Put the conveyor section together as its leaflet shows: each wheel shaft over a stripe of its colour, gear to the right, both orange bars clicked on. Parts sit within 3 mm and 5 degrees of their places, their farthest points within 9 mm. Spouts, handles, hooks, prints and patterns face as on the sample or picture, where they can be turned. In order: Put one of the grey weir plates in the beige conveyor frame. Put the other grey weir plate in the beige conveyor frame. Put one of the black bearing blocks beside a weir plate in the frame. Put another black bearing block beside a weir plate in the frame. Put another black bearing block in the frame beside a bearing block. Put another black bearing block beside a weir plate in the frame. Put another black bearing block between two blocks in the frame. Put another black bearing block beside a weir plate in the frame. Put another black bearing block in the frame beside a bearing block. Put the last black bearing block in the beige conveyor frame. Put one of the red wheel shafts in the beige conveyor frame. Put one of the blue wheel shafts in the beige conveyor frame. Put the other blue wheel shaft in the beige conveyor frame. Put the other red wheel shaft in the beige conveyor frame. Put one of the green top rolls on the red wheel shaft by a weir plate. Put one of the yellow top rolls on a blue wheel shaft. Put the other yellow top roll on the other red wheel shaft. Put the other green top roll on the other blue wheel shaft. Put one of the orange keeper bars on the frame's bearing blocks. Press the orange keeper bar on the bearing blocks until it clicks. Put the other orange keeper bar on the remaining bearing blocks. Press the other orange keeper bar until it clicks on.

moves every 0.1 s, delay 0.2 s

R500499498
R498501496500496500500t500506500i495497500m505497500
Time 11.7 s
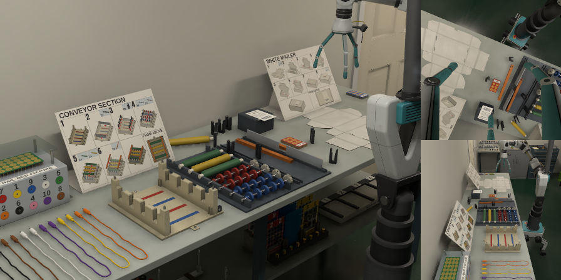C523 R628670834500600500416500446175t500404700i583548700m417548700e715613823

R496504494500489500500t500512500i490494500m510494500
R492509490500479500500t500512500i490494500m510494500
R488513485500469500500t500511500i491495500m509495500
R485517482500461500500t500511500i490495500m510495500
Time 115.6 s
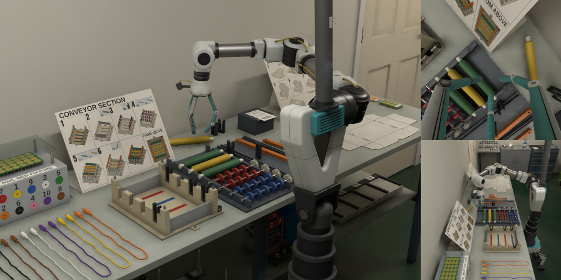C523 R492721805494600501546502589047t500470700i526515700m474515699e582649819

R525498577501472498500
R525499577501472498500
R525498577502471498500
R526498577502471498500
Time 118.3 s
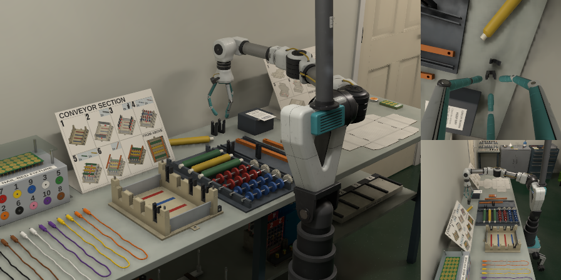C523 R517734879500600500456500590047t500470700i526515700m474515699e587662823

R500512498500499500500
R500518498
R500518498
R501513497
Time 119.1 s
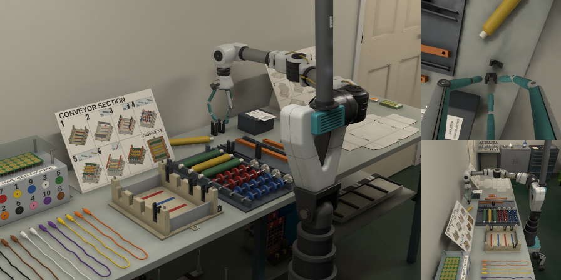C523 R517741879500600500455500589047t500470700i526515700m474515699e588666823

Rt500506500i494497500m505497500
Rt500512500i490494500m510495500
Rt500512500i489494500m510494500
Rt500502499i497498499m502499499
Rt500504498i493494497m503498498
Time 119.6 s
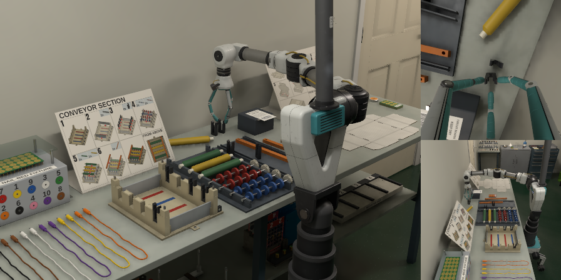C523 R517741879500600500455500589032t500477700i520512700m480511700e588666823

Ri494493496
Rt500507499i493493498m505497499
R500498498t500507498i494493498
Ri495492498
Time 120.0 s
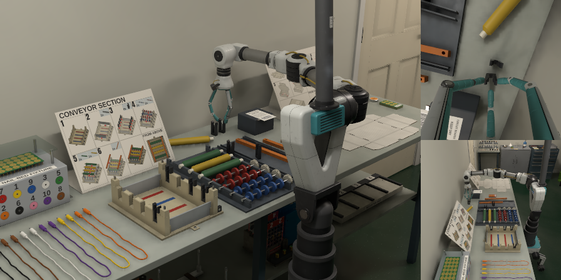C523 R517741879500600500455500589028t500477699i517512699m485509698e588666823

hold
hold
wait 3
R500485498
R501470498
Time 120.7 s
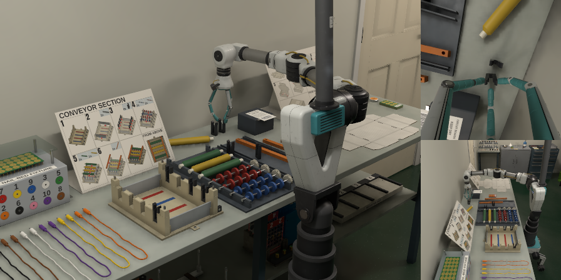C523 R517741879500600500455500589025t500478699i518513700m487507697e588666823

R500448497
R500434494
R497428484t500506499i495490498
R494433470500501500500
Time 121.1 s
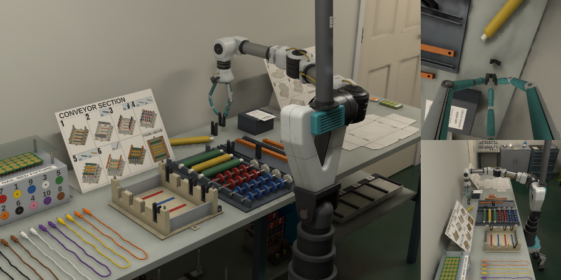C523 R517731879500600500455500589025t500478699i518513700m487507697e588662823

R489453450500502500500e515474499
R486475434500503500500
R484491423500504499500
R482497418500504499500
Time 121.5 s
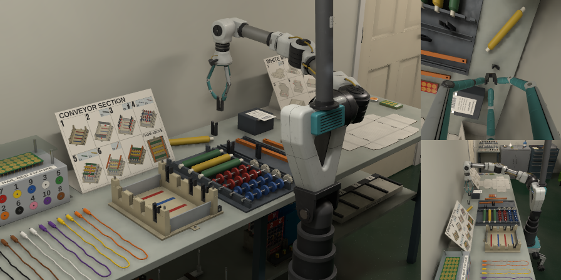C523 R514711869500600501456499590026t500478699i519512700m487507697e589651822

R481498417499505500500
R480498417499504500500
R481499417499504500500
R481499417499504500500
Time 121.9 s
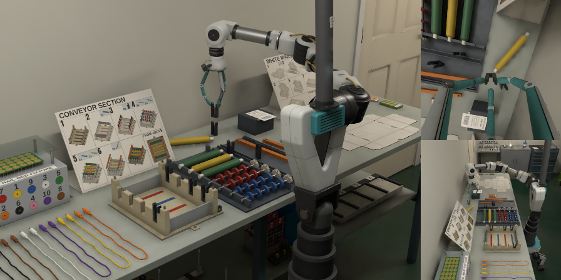C523 R507710843500600501460499592026t500478699i519511700m487507697e594648822

R481499417499504500500e482493492
R480499417499504500500
R481499417499504500500
R481500417499505500500
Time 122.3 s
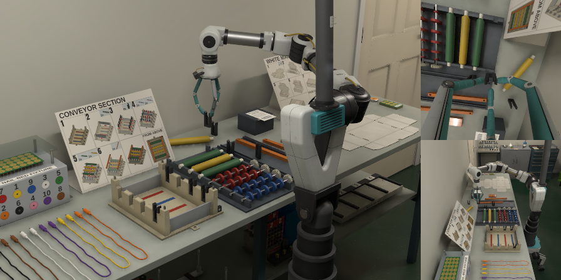C523 R501710816500600501465499594026t500478699i519511700m487507697e590646821

R480500419500505500500
R481499418500504500500
R481499417500504500500e461492477
R481499417499504500500
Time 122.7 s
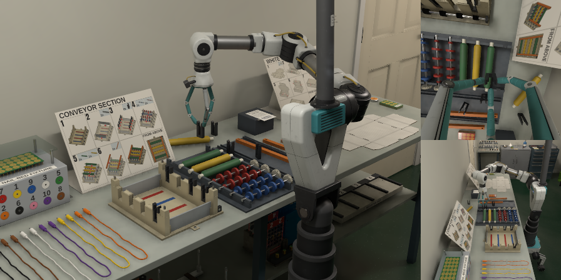C523 R494710790500600501470499595026t500478699i519511700m487507697e580644816

R481500418499505500500
R480498418499504501500
R481498417500504501500
R481500419500504500500
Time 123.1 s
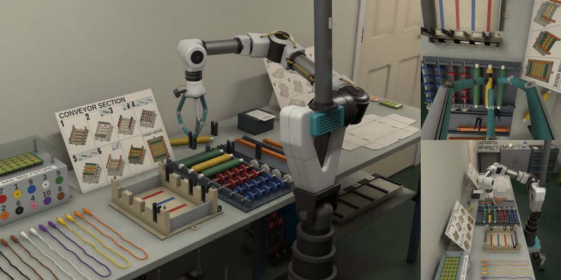C523 R487711763501600500474500597026t500478699i519511700m487507697e566641807

R483507425500504500500
R485514435500504500500
R490522455e476508476
R494527474e485511487
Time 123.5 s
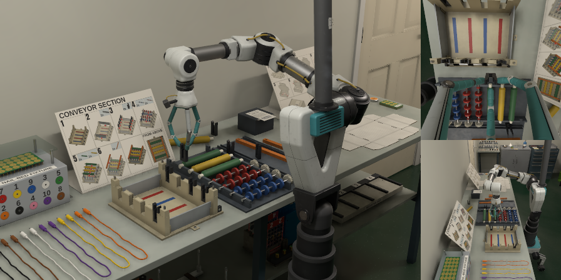C523 R480711738501600501479499598026t500478699i519511700m487507697e551640794

R498522489
hold
R500503499499500501500
hold
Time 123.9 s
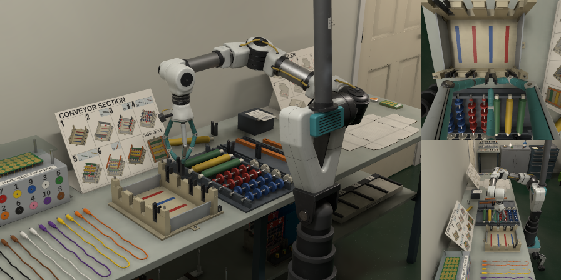C523 R478719729501600501480499598026t500478699i519511700m487507697e545642787

hold
hold
hold
hold
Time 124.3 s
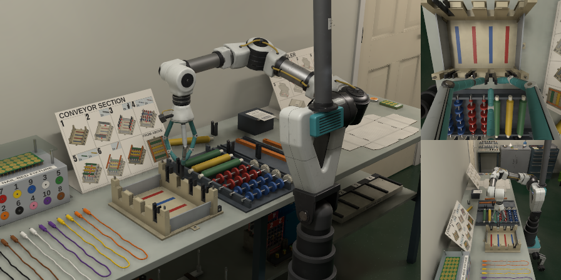C523 R478720729500600500480500598026t500478699i519511700m487507697e545643788

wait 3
R500500499
hold
hold
R501504500501499500500
R501508500
R501512500501499499500
R501515499e498504499
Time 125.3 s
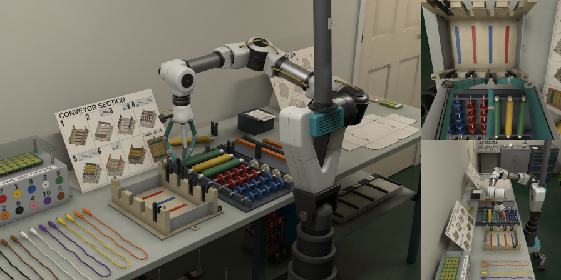C523 R478720729500600500480500598026t500478699i519511700m487507697e545643788

R501519498e498507500
R500522498
R501523499
R500521499
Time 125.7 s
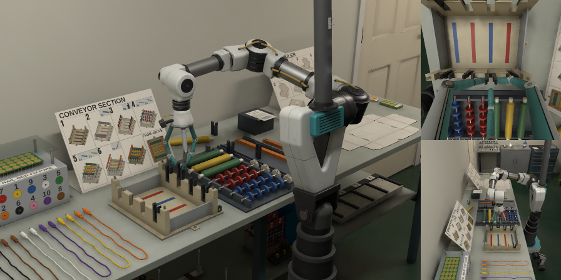C523 R478725730501600501479499598026t500478699i519511700m487507697e544644788

R500513499
hold
hold
hold
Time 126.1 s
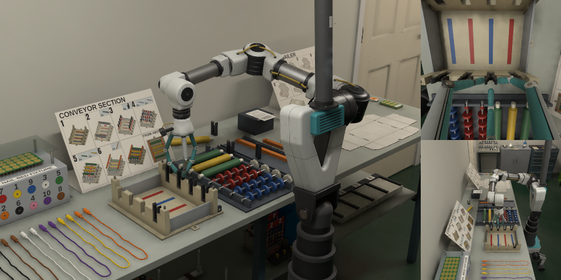C523 R478732730501600501479499598026t500478699i519511700m487507697e544648788

Rt500503500i497496499
R500501499t500501500i500500501
Rt500499500i501500500m499501500
Rt500498500i502501500m498501500
Rm497502500
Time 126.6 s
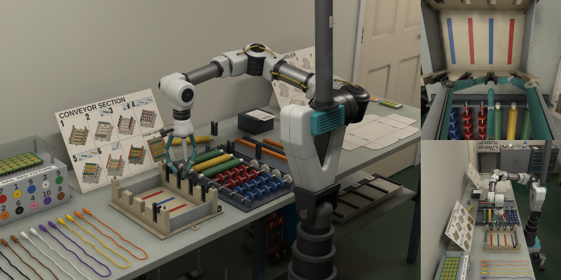C523 R478732730501600501479499598027t500477700i520512701m487507697e544648788

Rt500497500i502501500m497502500
Rt500495500i504502500m492504501
Rt500497499i504502499m492504501
Ri502501499m493504501
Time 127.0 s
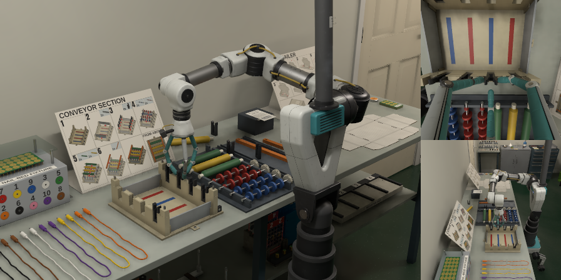C523 R478733730501600501479499598033t500474700i522513700m484509698e543648788

Rm496502501
hold
Rt500500501m499501501
hold
hold
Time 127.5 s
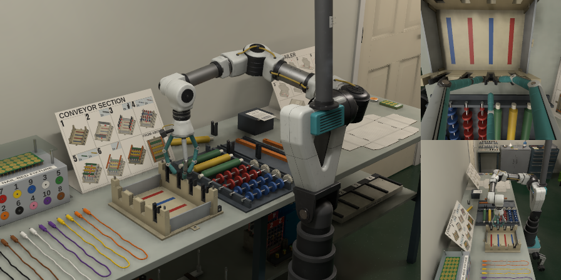C523 R478733730501600501479499598043t500472700i524515699m475514700e543648788

hold
R500486499t500504500i498498500m503498500
R501474502501501500500t500506500i496497500m505497500
R504467517501506501500t500506500
R509470535500512501500t500505500i496498500m505497500
R513479556500518500500t500502499i498499499m502499499
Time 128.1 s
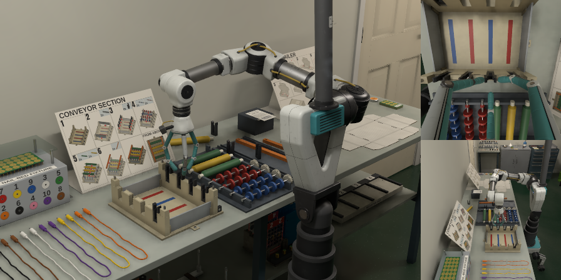C523 R478728730501600501480499598035t500477700i522513699m479512700e544647788

R516489570500523500500t500506498i493496498m507496498
R518495577500525500500t500500499i498499500m501499500
R518498580500526500500t500499501m500500501
R518498581500527500500
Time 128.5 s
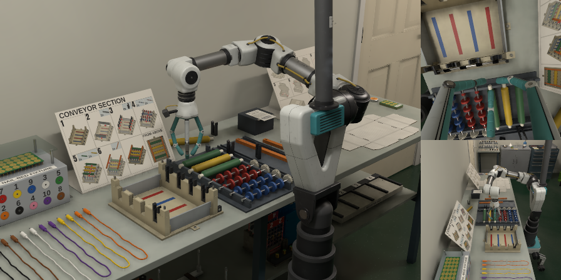C523 R483722748500600501500499600023t500482698i516510698m484509698e553643797

R518499581500527500500e545502532
R518499581500527500500e542500527
R518498580500527500500
R518498580500527500500
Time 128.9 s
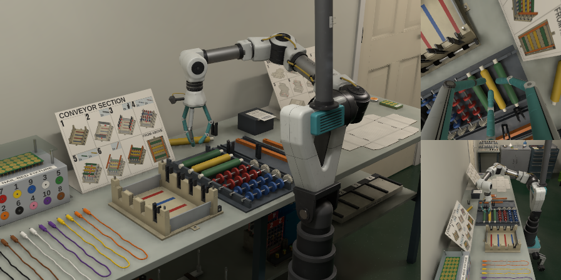C523 R489722775500600500530500595026t500480700i517510699m483510700e568644810

R518499580501527500500
R518500581501527500500
R518499581501526500500
R519498581501526500500
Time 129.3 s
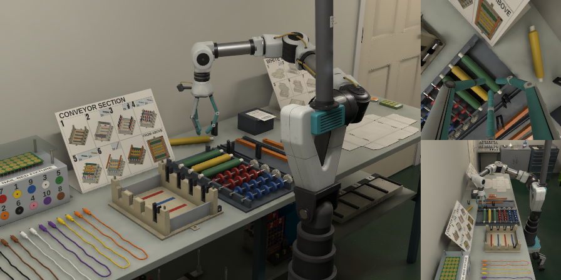C523 R495721802500600500558500582026t500480700i517510699m483510700e582644817

R518498581501526500500
R518499580501526500500
R518499580500526500500
R519499580500527500500e500508502
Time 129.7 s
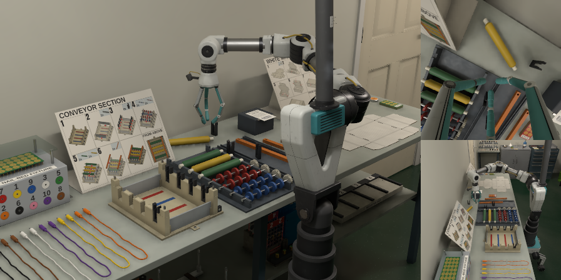C523 R501721829500600500579500561026t500480700i517510699m483510700e590647821

R518501578501526500500
R515511565501522500500
R511524549502517500500
R507533530
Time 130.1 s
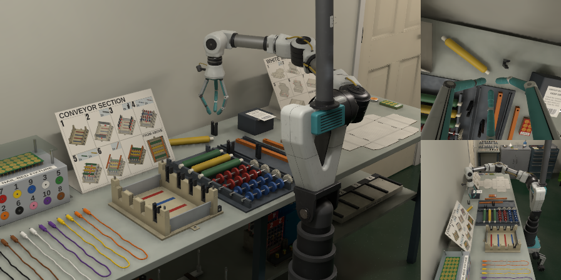C523 R507722855500600499594500535026t500480700i517510699m483510700e591649822

R504534515
R502524505501502501500
hold
hold
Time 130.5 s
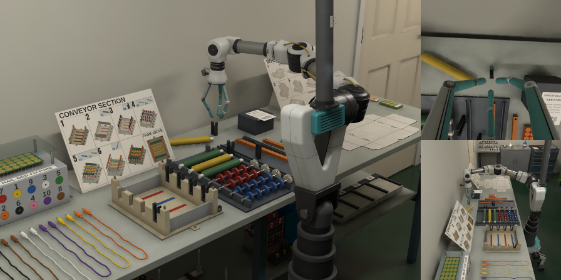C523 R510732866500600500597500524026t500480700i517510699m483510700e589655822

hold
hold
hold
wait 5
R500498498
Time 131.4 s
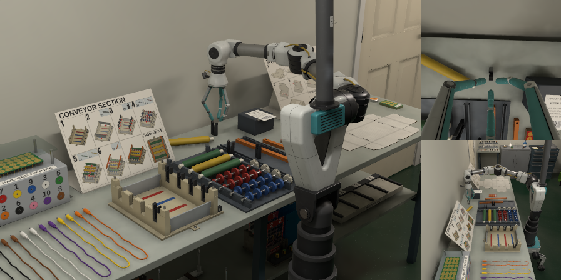C523 R510734866499600500597501523026t500480700i517510699m483510700e589657823

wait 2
R500506497500500499500
R501513497500499499500
R501519498
R501519499
R501514499
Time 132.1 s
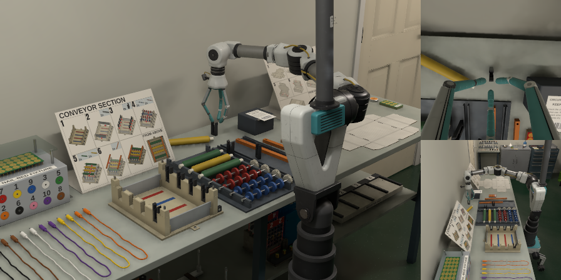C523 R510737866500600500597500524026t500480700i517510699m483510700e589658823

hold
hold
R500499498
Rt500506500i496497500m505497500
